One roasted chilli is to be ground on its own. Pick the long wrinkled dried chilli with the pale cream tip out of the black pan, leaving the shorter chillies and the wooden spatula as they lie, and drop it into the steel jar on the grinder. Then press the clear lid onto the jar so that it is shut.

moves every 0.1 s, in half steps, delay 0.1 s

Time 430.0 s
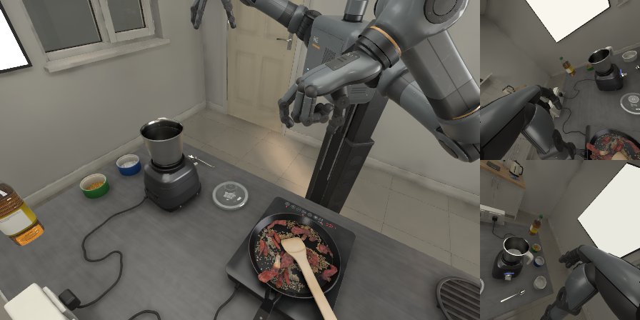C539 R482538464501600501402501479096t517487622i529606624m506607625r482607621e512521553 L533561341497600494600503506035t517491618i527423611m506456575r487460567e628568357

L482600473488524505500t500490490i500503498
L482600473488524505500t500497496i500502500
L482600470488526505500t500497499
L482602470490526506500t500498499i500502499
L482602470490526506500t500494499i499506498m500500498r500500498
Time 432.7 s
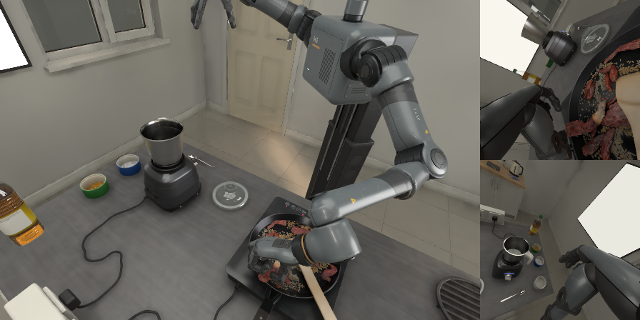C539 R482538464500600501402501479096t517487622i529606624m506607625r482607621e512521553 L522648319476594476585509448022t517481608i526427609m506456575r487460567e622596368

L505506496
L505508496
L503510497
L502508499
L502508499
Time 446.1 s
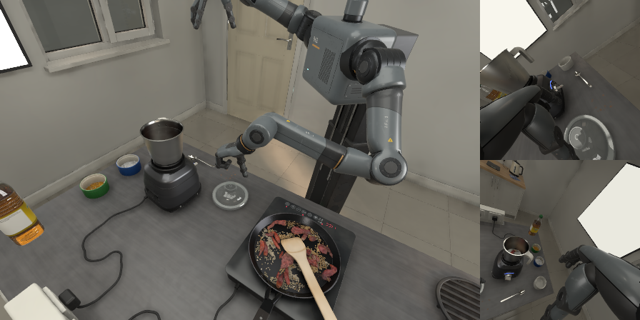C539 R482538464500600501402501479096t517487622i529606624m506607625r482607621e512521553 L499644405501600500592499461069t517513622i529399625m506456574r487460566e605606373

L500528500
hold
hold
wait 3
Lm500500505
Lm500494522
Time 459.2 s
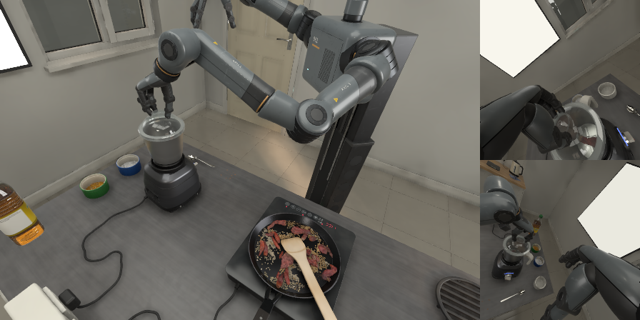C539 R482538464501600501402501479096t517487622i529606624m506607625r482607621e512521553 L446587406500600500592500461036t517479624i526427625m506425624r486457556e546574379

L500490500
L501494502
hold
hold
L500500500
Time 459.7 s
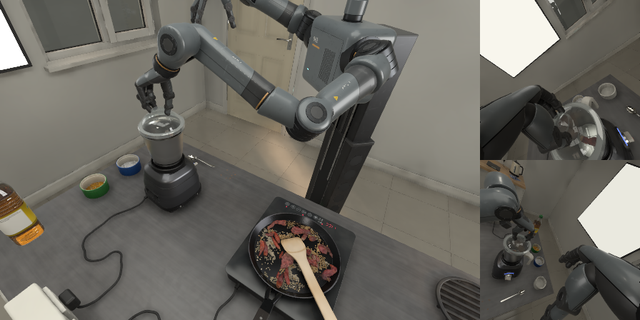C539 R482538464501600501402501479096t517487622i529606624m506607625r482607621e512521552 L446585406500600500592500461036t517479624i526427625m506425624r486457556e546573379

hold
L501502502498500501500
L501504502497500503500
L501506502497500503500
L500506500
L500508500
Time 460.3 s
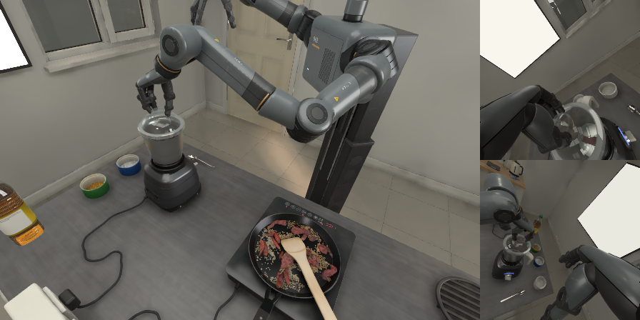C539 R482538464501600501402501479096t517487622i529606624m506607625r482607621e512521553 L446586406499600498592500461036t517479624i526427625m506425624r486457556e546574379

L500508500
L500508500
L500508500
L501508502
L503508500
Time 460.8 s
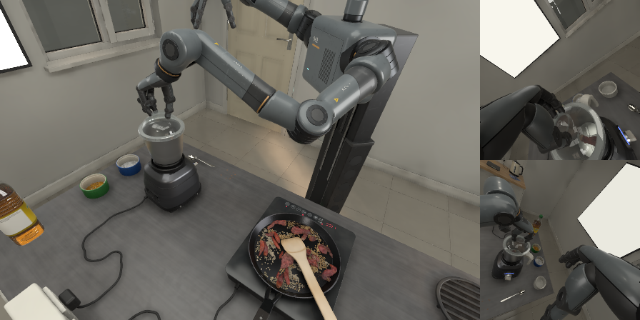C539 R482538464501600501402501479096t517487622i529606624m506607625r482607621e512521553 L446588406499600498592500461036t517479624i526427625m506425624r486457556e547575379

L502508499
L500508500
L500508500500500500500
hold
hold
L500510500
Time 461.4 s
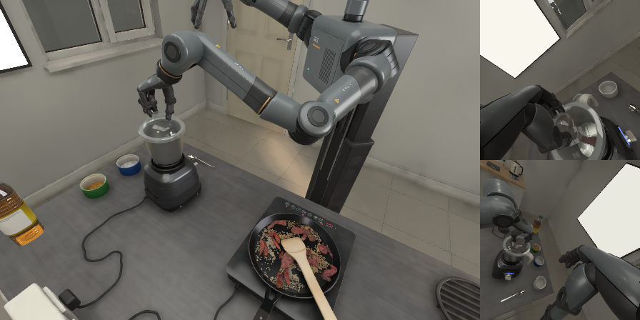C539 R482538464500600501402501479096t517487622i529606624m506607625r482607621e512521553 L446589406498600498592501461036t517479624i526427625m506425624r486457556e547576379

L500514500
L500520500
L500524500
L500528500
L499532498t501482496i499509498
L499536498
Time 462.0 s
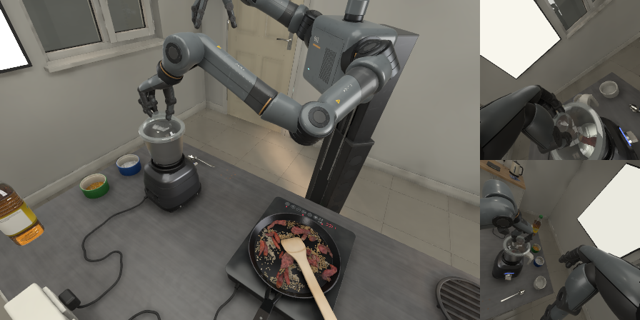C539 R482538464500600501402500479096t517487622i529606624m506607625r482607621e512521553 L446589406496600498592503461036t517479624i526427625m506425624r486457556e548576378

L499540498
L499544498
L499546498
hold
hold
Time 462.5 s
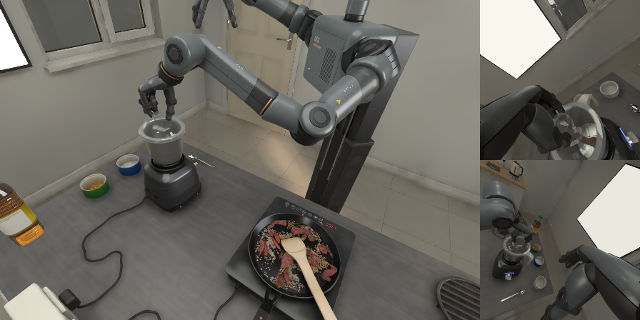C539 R483537464500600500402500479096t517487622i529606624m506607625r482607621e512521553 L446589406496600498592503461036t516479623i526427624m506425624r486457556e548576379

L497532497
L499522498
L499512498
L499502498t501486497i500506499m500507499
L500500500t500495500i500502500m500503500
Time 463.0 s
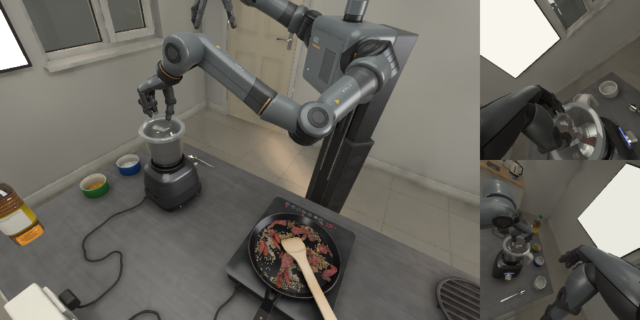C539 R482538464500600501402501479096t517487622i529606624m506607625r482607621e512521553 L446589406498600498592501461036t517479623i526427624m506425624r486457556e547576379

Lt500501500i500499500m500499500
Lt500501500i500499500
Lt500501500i500498500m500498500
Lt500502500i500498500m500498500
Lt500507500i501494500m500494500r500501502
Lt500509500i501492500m500492500r500501505
Lm500494500r500501505
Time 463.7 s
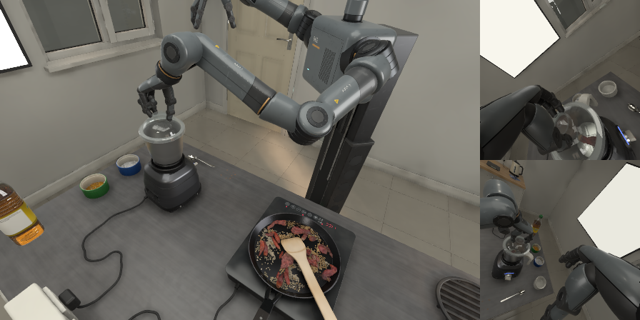C539 R482538464500600501402501479096t517487622i529606624m506607625r482607621e512521553 L446589406499600498592500461048t516485624i526421624m506419624r487458558e547576379

Lm500498500r500501505
Lr500501505
Lr500501504
L500498500i500499500
L500482500
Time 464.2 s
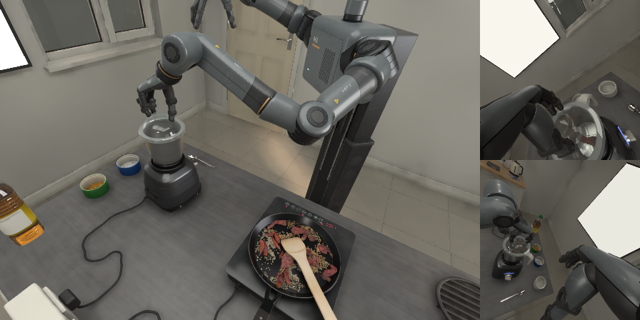C539 R482538464500600501402501479096t517487622i529606624m506607625r482607621e512521553 L446589406499600498592500461058t516491624i527417624m506416624r487459566e547576379

L502460499r500500501
L506436500
L513422502
L530416504
L549420505
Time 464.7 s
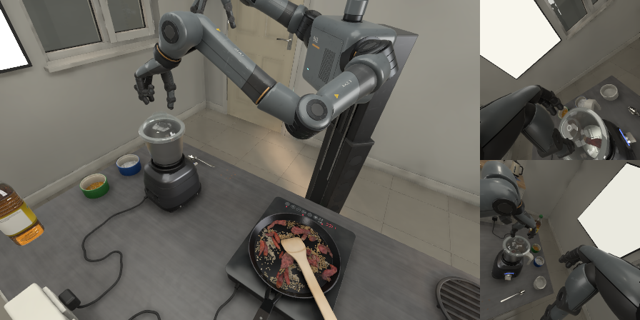C539 R482538464501600501402501479096t517487622i529606624m506607625r482607621e512521553 L448574406499600498592501461058t516491624i527416624m506416624r487459567e545569378

L571436505
L586454508
L593472507
L590482507
L575490507502500499500e537512473
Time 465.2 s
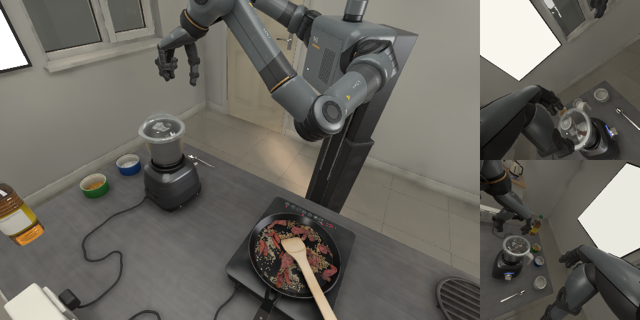C539 R482538464501600501402501479096t517487622i529606624m506607625r482607621e512521553 L469561408498600497592501461058t516491624i527416624m506416624r487459567e553570370

L555494505
L530498504
hold
hold
hold
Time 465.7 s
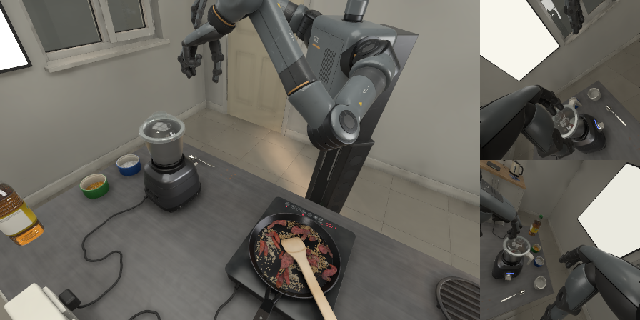C539 R482538464500600501402501479096t517487622i529606624m506607625r482607621e512521553 L478559409498600498592501461058t516491624i527416624m506416624r487459567e557571367

hold
hold
hold
hold
hold
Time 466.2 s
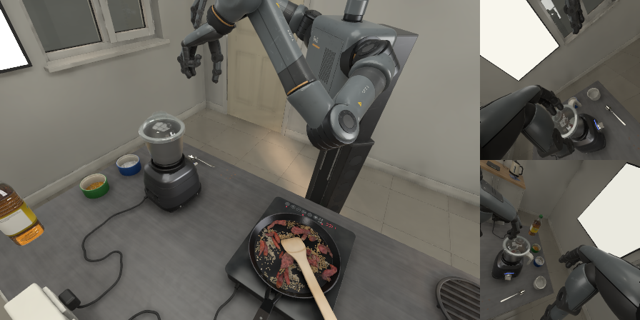C539 R482538464500600501402501479096t517487622i529606624m506607625r482607621e512521553 L478559409498600498592501460058t516491624i527416624m506416624r487459567e557571367

hold
hold
hold
hold
hold
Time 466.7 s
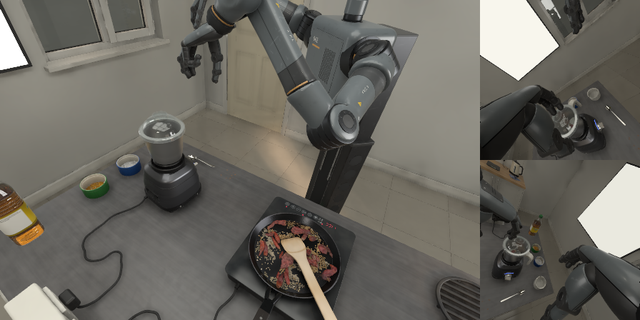C539 R482538464500600501402501479096t517487622i529606624m506607625r482607621e512521553 L478559409498600498592501460058t516491624i527416624m506416624r487459567e557571367

hold
hold
hold
hold
hold
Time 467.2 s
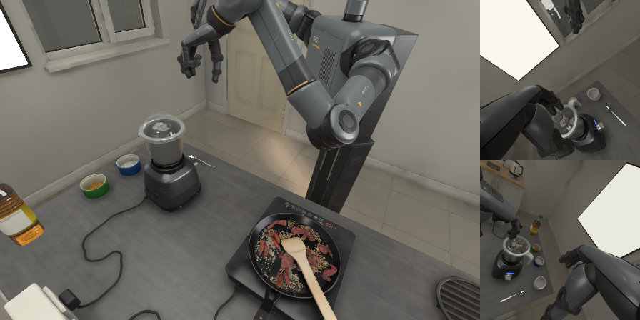C539 R482538464500600501402501479096t517487622i529606624m506607625r482607621e512521553 L478559409498600498592501460058t516491624i527416624m506416624r487459567e557571367

done
